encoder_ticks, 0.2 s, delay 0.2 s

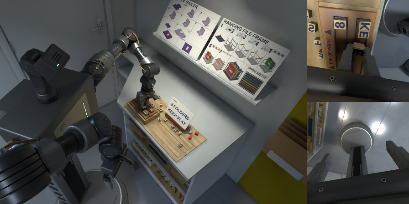R joints 143 16 -115 129 -50 35 -156, 371 -110 434, 0 0 -100, 0 -100 0, 110. L joints 55 91 -87 123 -64 -9 78, 245 505 114, -8 -10 -99, -64 -76 13, 21. Torso joints 815. Camera 597 -426 1223, -20 65 -73, 94 33 3
3679,2227,737,3513,1479,2441,273,110,2673,3082,1061,3444,1323,1946,2938,21,815

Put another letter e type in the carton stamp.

3680,2227,737,3514,1479,2441,273,110,2664,3084,1058,3464,1342,1938,3033,16,815
